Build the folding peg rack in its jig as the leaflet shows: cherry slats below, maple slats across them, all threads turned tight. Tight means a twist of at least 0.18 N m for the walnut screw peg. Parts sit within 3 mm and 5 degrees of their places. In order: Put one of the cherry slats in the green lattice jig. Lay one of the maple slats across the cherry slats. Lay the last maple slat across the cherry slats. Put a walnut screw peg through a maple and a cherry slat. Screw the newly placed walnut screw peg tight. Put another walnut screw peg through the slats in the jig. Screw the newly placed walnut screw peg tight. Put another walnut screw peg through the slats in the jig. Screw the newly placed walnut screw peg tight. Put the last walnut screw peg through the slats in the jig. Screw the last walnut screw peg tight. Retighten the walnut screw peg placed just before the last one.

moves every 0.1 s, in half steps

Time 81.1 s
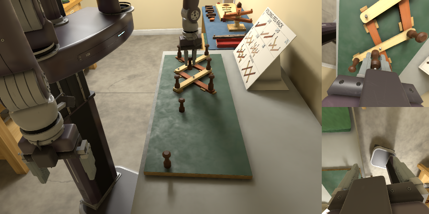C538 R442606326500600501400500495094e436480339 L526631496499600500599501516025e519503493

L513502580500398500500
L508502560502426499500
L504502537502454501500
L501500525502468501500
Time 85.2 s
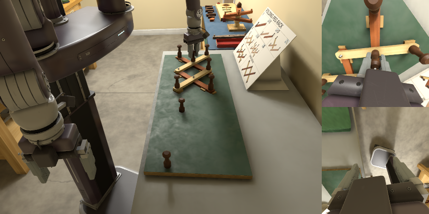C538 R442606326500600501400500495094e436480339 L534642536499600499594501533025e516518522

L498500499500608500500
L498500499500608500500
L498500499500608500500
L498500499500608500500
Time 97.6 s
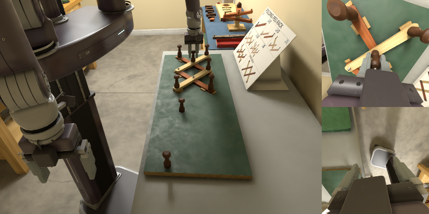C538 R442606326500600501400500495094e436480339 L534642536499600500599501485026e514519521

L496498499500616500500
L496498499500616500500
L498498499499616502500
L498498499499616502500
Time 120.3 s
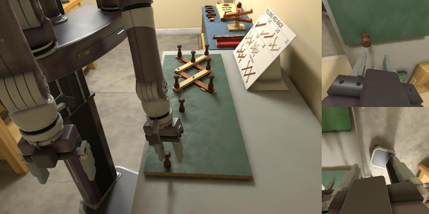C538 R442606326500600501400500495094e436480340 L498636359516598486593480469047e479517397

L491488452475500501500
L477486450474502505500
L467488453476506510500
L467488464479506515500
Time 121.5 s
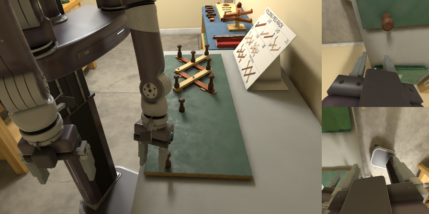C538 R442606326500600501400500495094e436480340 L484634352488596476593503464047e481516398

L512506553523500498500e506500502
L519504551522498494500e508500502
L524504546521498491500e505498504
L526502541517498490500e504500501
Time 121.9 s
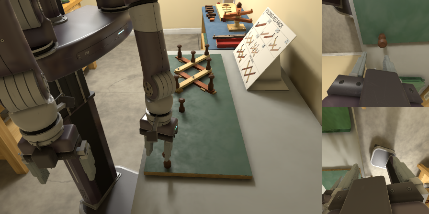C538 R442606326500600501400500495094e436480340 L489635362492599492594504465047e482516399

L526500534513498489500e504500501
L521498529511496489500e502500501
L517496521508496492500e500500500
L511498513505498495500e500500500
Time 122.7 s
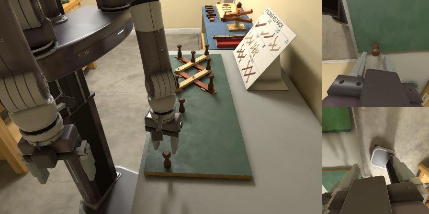C538 R442606326500600501400500495094e436480340 L494635368500600501595501467047e483515399

hold
hold
hold
L499506504
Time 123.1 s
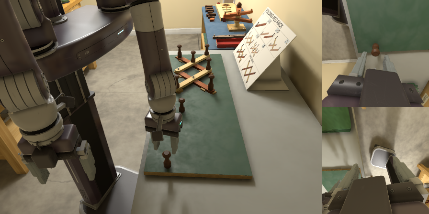C538 R442606326500600501400500495094e436480340 L494635368500600501595501467047e483515399

L501514504
L501528504
L501540504
L499546504498500499500
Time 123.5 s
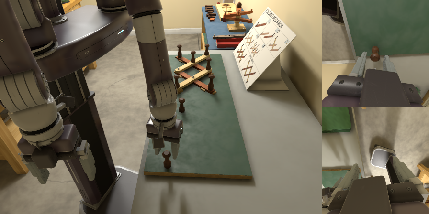C538 R442606326500600501400500495094e436480340 L494641368500600501595501468047e483521398

L499544504
L499532502
L499518502
L498506501
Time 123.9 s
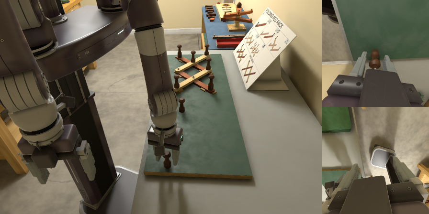C538 R442606326500600501400500495094e436480340 L494649368500600500595500468047e484528398

L497502503
hold
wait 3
L501498504
hold
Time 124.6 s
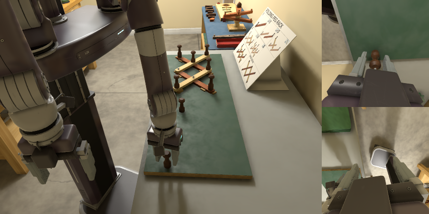C538 R442606326500600501400500495094e436480340 L494649368500600500595500467047e484528398

hold
hold
L499498504500500500460
L499498504500500500460
L499498502500500500465
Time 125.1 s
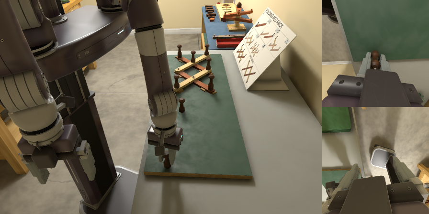C538 R442606326500600501400500495094e436480340 L494649369500600500595500468025e484528398

hold
L499488502
L499470504
L501444511500492500500
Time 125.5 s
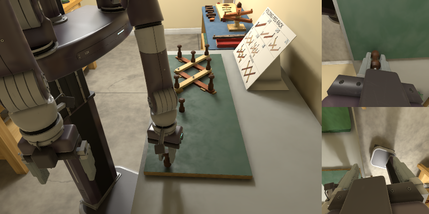C538 R442606326500600501400500495094e436480340 L494646369500600500595500468025e484526398

L506414524500480500500
L512410553500468500500
L521432587501456502500
L529460612501450502500
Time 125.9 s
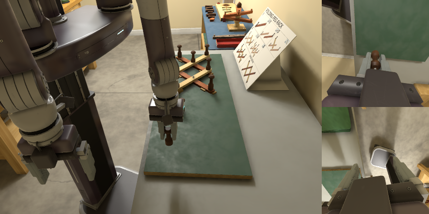C538 R442606326500600501400500495094e436480340 L497629379500600499600500490025e487506403

L534482622502450501500
L529496606504458501500
L516500569504472501500
L509500542502484501500
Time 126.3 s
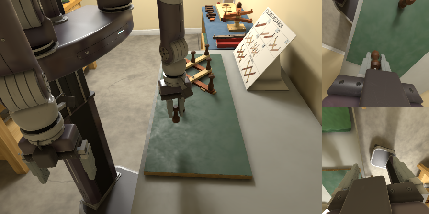C538 R442606326500600501400500495094e436480340 L503627400499600500598501520025e497500411

L505500535500488500500
L507498535500488500500
L509498534500486500500
L509500536500486500500
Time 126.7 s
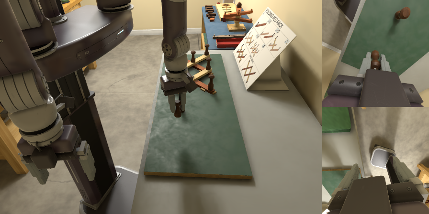C538 R442606326500600501400500495094e436480340 L505627406500600501595500530025e501500414

L506500539500488500500
L512500560498478499500
L521500589499466502500
L527500609499458502500
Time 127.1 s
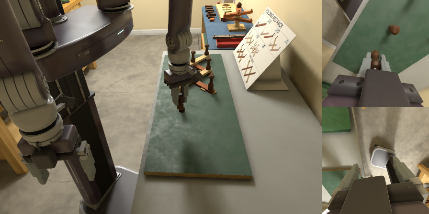C538 R442606326500600501400500495094e436480340 L508627416499600500590500543025e509499421

L530500621500452500500
L533500626502450499500
L533500626502450499500
L531498625502450499500
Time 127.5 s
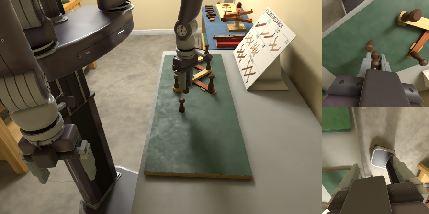C538 R442606326500600501400500495094e436480340 L516627445499600499566502575025e523500444

L531498625504450499500
L531500625504450499500
L532500623502450499500
L534502624502448501500
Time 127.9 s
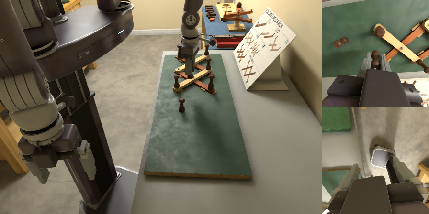C538 R442606326500600501400500495094e436480340 L523627472499600499533502594025e529500474

L534510622504450501500
L528526601504456501500
L518548563502466499500
L508554529502480499500
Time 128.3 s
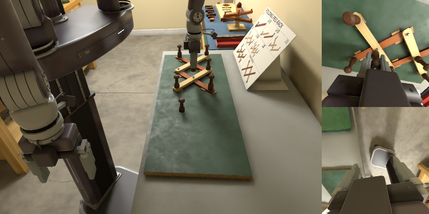C538 R442606326500600501400500495094e436480340 L529632492498600499504501600025e528506494

L504538509502492499500
L500518500501498498500
Le442512484
Le440506483
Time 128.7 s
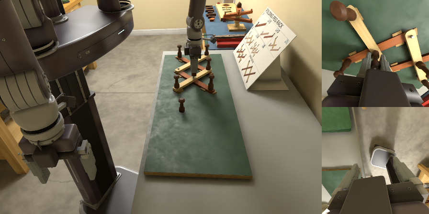C538 R442606326500600501400500495094e436480340 L530640494499600500497500600025e529512495

Le441504481
Le441506481
Le441506481
Le441506481
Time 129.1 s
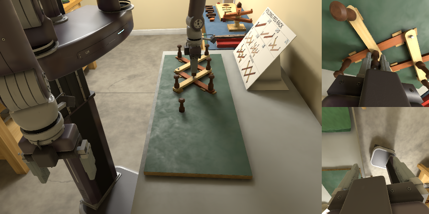C538 R442606326500600501400500495094e436480340 L530639494499600500498500600025e529512495

Le441506481
Le441506481
Le441506481
Le441506481
Le441506481
L498500499
Le441506479
Le486500492
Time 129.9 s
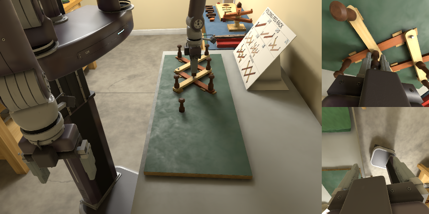C538 R442606326500600501400500495094e436480340 L530640494499600500498500600025e529512495

L498498499
Le441504481
Le441504481
Le441504481
Le441504481
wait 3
L496498499
L494500498
L496504499
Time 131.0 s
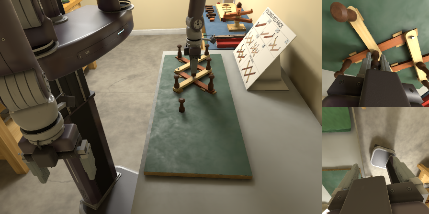C538 R442606326500600501400500495094e436480340 L529640494499600500498500600025e529512495

L498510499500506500500
L498508499500542500500
L498502501501582498500
L498500501501602498500
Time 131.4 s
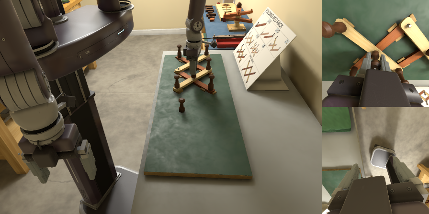C538 R442606326500600501400500495094e436480340 L529642494499600500530501596025e530514495

L498500501500606500500
L498500499500608500500
L498500499500608500500
L496500499500608500500
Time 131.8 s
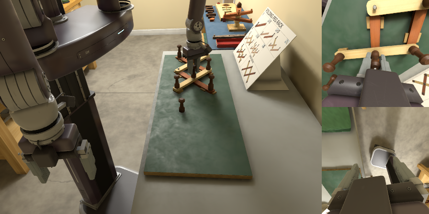C538 R442606326500600501400500495094e436480340 L529642494499600500594500534025e529514494

L496500499500608500500
L496500499499608502500
L496500499499608502500
L494500498499606502500
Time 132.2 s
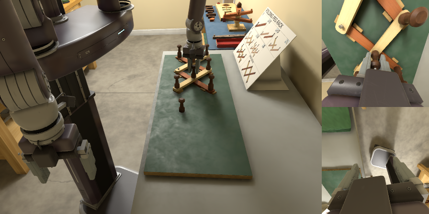C538 R442606326500600501400500495094e436480340 L530642494500600500589500454025e529514494

L494500498499606502500
L494500500499608502500
L494500500499608502500
L494502500500608500500
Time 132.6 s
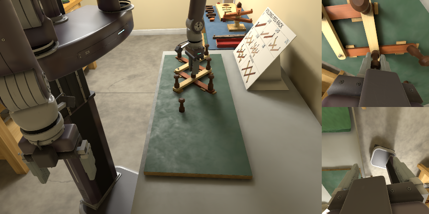C538 R442606326500600501400500495094e436480340 L530642494499600501527501404025e529514494

L496500501498608499500
L496500501498608501500
L496500501500608500500
L494502500500608500500
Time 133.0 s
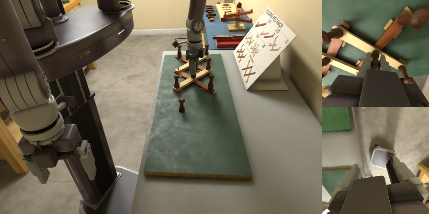C538 R442606326500600501400500495094e436480340 L530642493500600500447500415025e529514494

L493500502500608500500
L495500503500606500500
L495500503499606502500
L495500503499608502500
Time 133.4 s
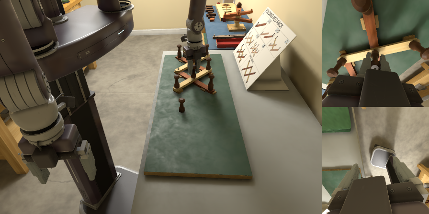C538 R442606326500600501400500495094e436480340 L530642493499600500405499470025e529514494

L495500503498608499500
L495502503498608499500
L495502503500608500500
L497502503500608500500
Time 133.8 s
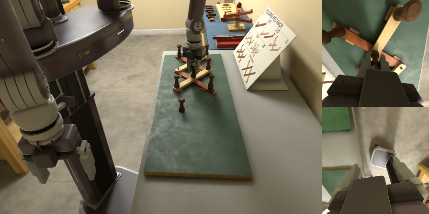C538 R442606326500600501400500495094e436480340 L529642493499600500414499550025e529514494

L497500503500602500500
L498500501500566500500
L498500501500524500500
hold
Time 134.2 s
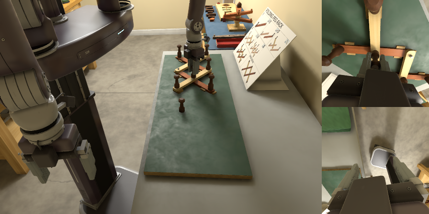C538 R442606326500600501400500495094e436480340 L529642494499600500449500586025e529514494

hold
L498498499500500500500
hold
hold
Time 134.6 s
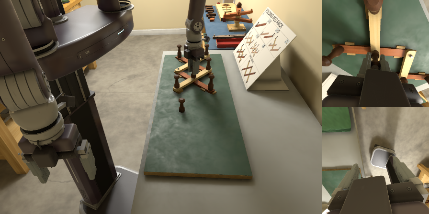C538 R442606326500600501400500495094e436480340 L529642494499600500449499586025e529514494

hold
L498500501500450500510
L498500501500400500500
L498500501500384500500
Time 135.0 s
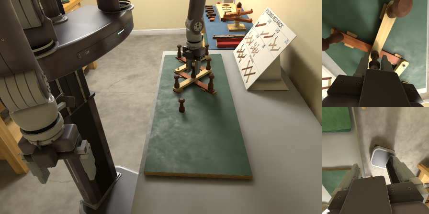C538 R442606326500600501400500495094e436480340 L529642494499600500421499561035e529514494

L499500502500384500500
L499500502500384500500
L498498499500384500500
L498498499500384500500
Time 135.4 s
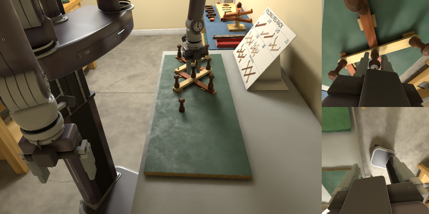C538 R442606326500600501400500495094e436480340 L529642494499600500406499467035e528514494

L500498500500384500500
L500498500500384500500
L498498501500384500500
L498498501500384500500
